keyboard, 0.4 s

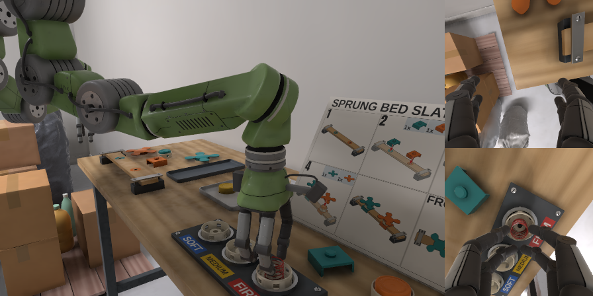R 59 298 485, 0 100 0, -50 0 -86, 29, tips 18 -22 147, 18 24 147, -18 10 143, -18 -10 143. L -547 259 1324, 0 100 0, 31 0 -95, 126, tips 18 74 147, 18 -74 147, -18 -74 147, -18 74 147. Base. Camera 347, -1 24 97, 100 3 0

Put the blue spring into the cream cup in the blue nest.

R> d2 r26 w13 q3 z23 thumb 0 -12 -1 index 0 11 0 middle 0 20 3 ring 0 -19 3
